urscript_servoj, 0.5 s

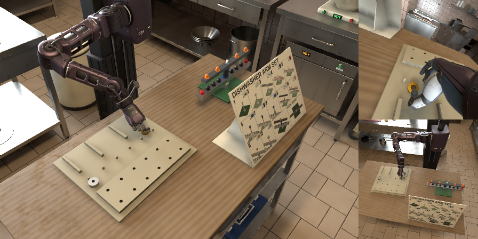R joints 99 102 -120 118 49 -37 70, 397 -408 39, 17 26 -95, 88 -47 3, 28, tips 13 12 91, 13 67 92, 5 36 62, -9 34 55, -18 33 50. Torso joints 674. Base. Camera 957 -1120 913, -36 64 -68, 86 51 1
servoj([1.7312, 1.7828, -2.0915, 2.0680, 0.8566, -0.6431, 1.2278])
rq_move(168)
set_thumb([0.013, 0.012, 0.091])
set_index([0.013, 0.067, 0.092])
set_middle([0.005, 0.036, 0.062])
set_ring([-0.009, 0.034, 0.055])
set_little([-0.018, 0.033, 0.050])
set_torso([0.674])
set_base([0.000, 0.000, 0.0000])

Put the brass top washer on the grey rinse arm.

servoj([1.7135, 1.7337, -2.2004, 2.0189, 0.7028, -0.5477, 1.3751])
set_thumb([0.013, 0.011, 0.091])
set_ring([-0.009, 0.034, 0.056])
set_little([-0.018, 0.033, 0.051])
set_base([0.000, 0.000, -0.0001])
